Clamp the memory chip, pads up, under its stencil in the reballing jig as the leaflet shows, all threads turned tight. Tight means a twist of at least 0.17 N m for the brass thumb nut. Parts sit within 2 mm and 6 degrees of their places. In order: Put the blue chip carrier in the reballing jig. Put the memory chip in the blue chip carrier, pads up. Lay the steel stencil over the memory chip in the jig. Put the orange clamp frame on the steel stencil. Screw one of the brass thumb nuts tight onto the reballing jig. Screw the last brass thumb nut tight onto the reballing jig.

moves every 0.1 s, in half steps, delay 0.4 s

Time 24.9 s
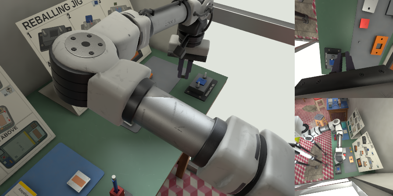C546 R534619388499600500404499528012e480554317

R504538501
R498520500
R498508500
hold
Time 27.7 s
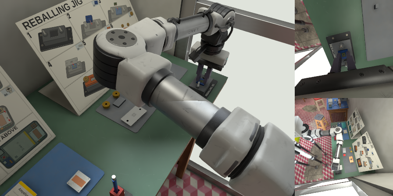C546 R551632396499600500416499555017e489562332

hold
R500502500
R500504500
R500506500
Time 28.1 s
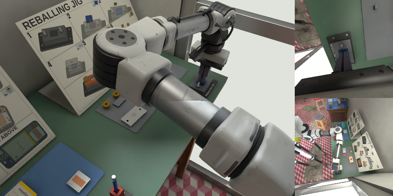C546 R551631396499600500416499555003e489562332

R500506500
hold
hold
hold
R500482500
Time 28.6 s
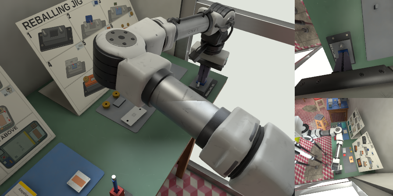C546 R551632396499600500416499555003e489562332

R498460498500496500540e499474494
R489442491500482500540e494462485
R471438480500466500540e484462470
R440456462500450500540e461468439
R414482445500440500540e448482416
R398496435500434498540e444488399
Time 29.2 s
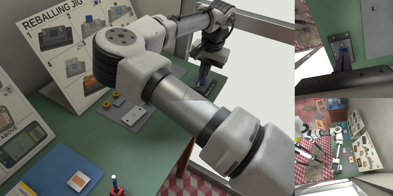C546 R551628396499600501416499554003e489560332

R396500433500434498540e449490392
R394500434500432500540e459488393
R394500434498432500500e467490393
R394500434498434500500e475488394
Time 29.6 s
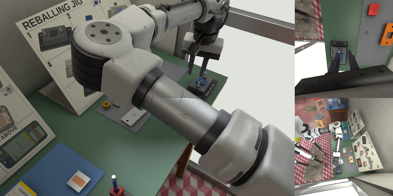C546 R539619389499600501403499524033e482554320

R396502433500434500500e481492392
R403506437500436500500e488494401
R412512445500442500500e495498416
R439532464500450500500
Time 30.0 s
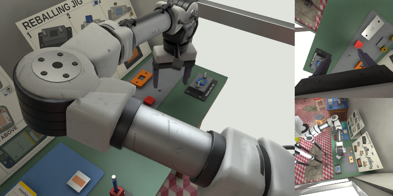C546 R517619375500600501403500475088e472552297

R467548480500460500500
R489550493498476500500
R498538498498490502500
R500520500500498502500
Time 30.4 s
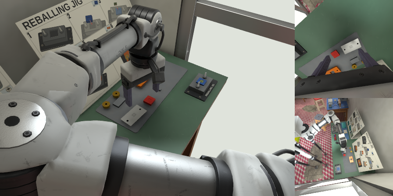C546 R497620362500600501424500435088e470551277

R500506500
hold
hold
hold
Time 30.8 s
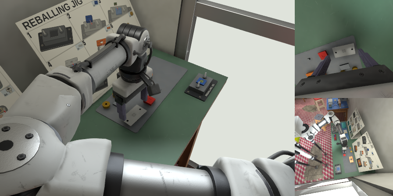C546 R493629360499600500439500421088e469555274

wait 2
R500512500
R500524500
R500530500e499510504
R500528500e499508504
R500516500
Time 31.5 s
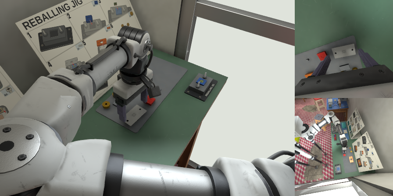C546 R493630360499600501439500421088e469555274

R500506500
hold
R500500500500502500497
hold
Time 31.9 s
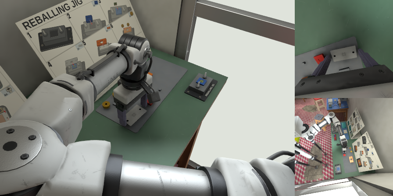C546 R493636359499600501438500421088e468557275

hold
hold
R500500500500500500497
hold
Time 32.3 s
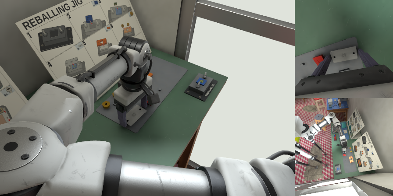C546 R493636360499600501438500422088e468558275

R500500500500500500497
hold
R500500500500500500497
hold
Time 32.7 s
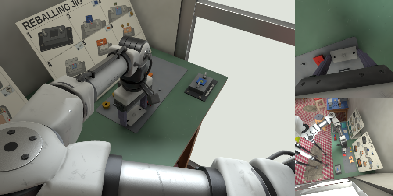C546 R493636360499600501438500422083e468558275

R500500500500500500497
hold
hold
hold
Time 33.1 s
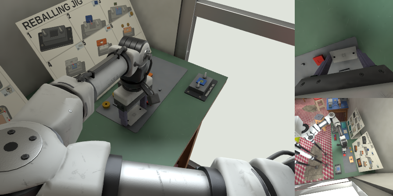C546 R493636360499600501438500422078e468558275

R500480500
R500458500500498500500
R504434501
R513426508500498500500e508460503
R544440528500498500500e509462535
R577464548500496500500e510474571
R597486561500496498500e513488595
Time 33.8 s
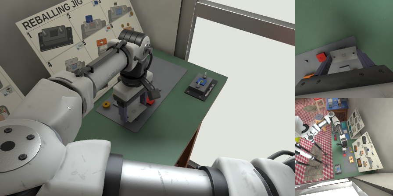C546 R493631360499600501438500421078e468556274

R604496565500496498500e518494604
R604500567500496500500e525496610
R604500567500496500500e533498611
R606500566500496500500e539502608
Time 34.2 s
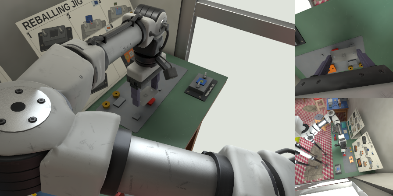C546 R504620367499600501440500420078e470549281

R604500567500496500500e547502605
R599500563e552500598
R591502558502496500500
R573512545
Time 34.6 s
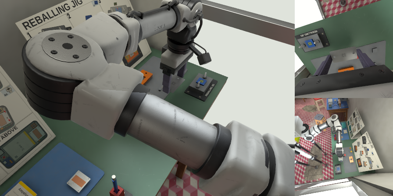C546 R526620380499600500443500418078e475548304

R551526531500498498500
R527532519500498498500
R509530507
R500518500
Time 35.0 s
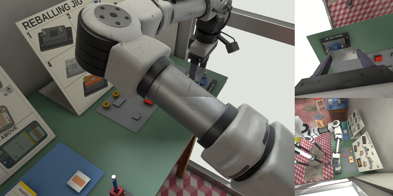C546 R546620393499600501445500417078e486548324

hold
hold
R500500500
hold
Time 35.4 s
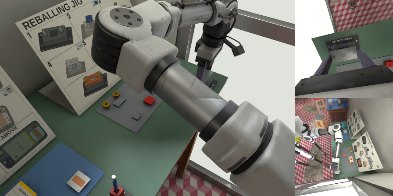C546 R551626396499600500446500416078e490552331

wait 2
R500502500
R500504500
R500506500500502500500
R500508500
R500510500e502496502
R500510500e502496502
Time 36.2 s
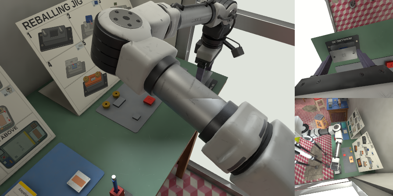C546 R551627396499600501446500416078e490553331

R500510500
R500510500
R500510500
R500510500
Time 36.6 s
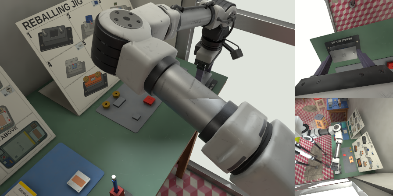C546 R551628396499600501445500417078e490553332

R500510500
R498512500
hold
R500504500
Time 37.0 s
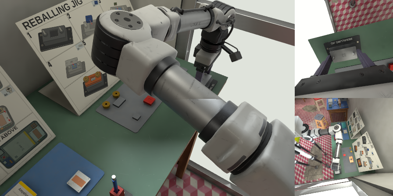C546 R551631396499600501445500417078e490554332

hold
hold
R500500500
hold
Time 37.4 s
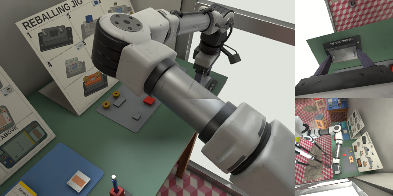C546 R550632396499600501445500417078e490555332

hold
hold
R500500500500500500510
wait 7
R500482500
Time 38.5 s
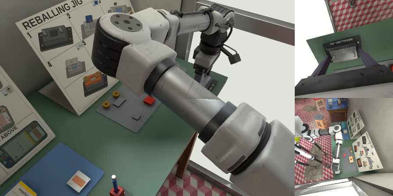C546 R550632396499600501445500417088e490555332

R498462500500500500508
R488442502
R472436502e493468481
R438454506500498500500e481476466
R406478509e470492456
R385494512500498500500e465506452
